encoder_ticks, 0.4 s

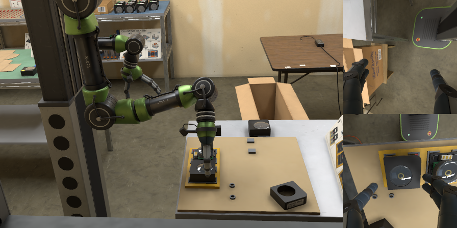R joints -4 -4 110 -41 -103 -99, 434 -268 1010, 1 0 -100, -4 100 0, 95, tips 0 -57 145, 12 56 146, -12 56 147. L joints 0 -57 145 0 -108 0, 136 220 1031, 34 0 -94, -94 0 -34, 126, tips 0 75 145, 12 -74 147, -12 -74 147. Torso joints 811. Base. Camera 489 -1397 1762, -13 88 -45, 99 11 -6
2005,2001,3299,1580,877,925,95,0,-57,145,12,56,146,-12,56,147,2050,1401,3692,2048,819,2044,126,0,75,145,12,-74,147,-12,-74,147,811,0,0,2048

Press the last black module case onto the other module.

2069,2148,3131,1607,996,809,96,0,-56,145,12,56,146,-12,56,147,2050,1401,3692,2049,820,2044,126,0,75,145,12,-74,147,-12,-74,147,811,0,0,2048
